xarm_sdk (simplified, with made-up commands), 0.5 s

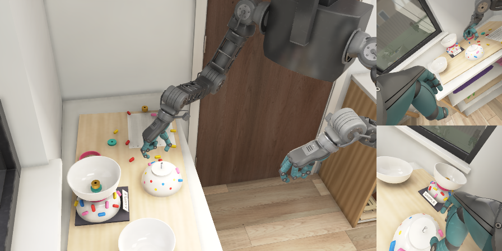R 588 -251 148, 0 16 -99, 92 -38 -6, 40, tips 15 10 115, 15 84 116, 7 44 74, -10 40 66. L 518 242 313, 0 0 -100, -77 64 0, 40, tips 15 -19 125, 23 -74 125, 6 -74 125, -10 -40 66. Base. Camera 1408 492 1183, -62 -46 -63, -62 78 4
right.set_servo_cartesian([588.5, -251.2, 148.3, -176.4, -8.4, 66.9])
right.set_gripper_position(351)
right.move_thumb(14.8, 9.6, 115.4)
right.move_index(15.3, 84.5, 116.3)
right.move_middle(6.7, 43.9, 74.0)
right.move_ring(-9.8, 40.3, 65.6)
left.set_servo_cartesian([518.4, 241.6, 313.2, 180.0, 0.1, -130.1])
left.set_gripper_position(355)
left.move_thumb(14.7, -19.2, 124.6)
left.move_index(23.3, -74.1, 125.4)
left.move_middle(6.1, -74.5, 124.8)
left.move_ring(-10.2, -40.3, 66.2)
base.move(0.0, 0.0, 0.0)

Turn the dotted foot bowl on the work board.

right.set_servo_cartesian([587.4, -233.6, 136.0, -179.7, -0.3, 68.1])
right.move_thumb(14.8, 9.1, 114.9)
right.move_index(15.3, 84.7, 116.3)
right.move_middle(6.7, 44.0, 74.1)
right.move_ring(-9.8, 40.2, 64.9)
left.set_servo_cartesian([518.0, 241.7, 313.5, 180.0, 0.0, -130.1])
left.set_gripper_position(352)
left.move_thumb(14.7, -19.5, 123.9)
left.move_index(23.3, -74.3, 125.5)
left.move_middle(6.0, -74.7, 124.9)
left.move_ring(-10.3, -40.3, 65.7)
base.move(0.0, 0.1, 0.0)
